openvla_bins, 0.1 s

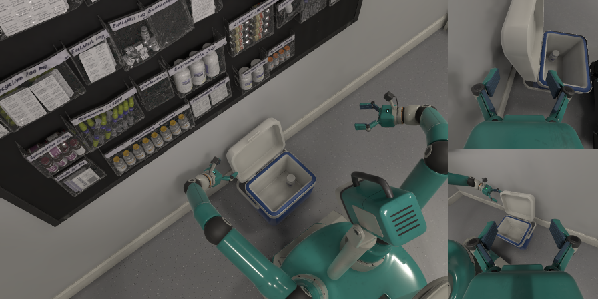R 504 -125 1467, -85 -2 53, 36 -76 55, 96. L 13 79 1702, 59 -31 74, 75 56 -36, 87. Camera 1893, -11 -45 -89

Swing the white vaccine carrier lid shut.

125 129 138 122 128 131 255 134 125 134 128 128 128 232
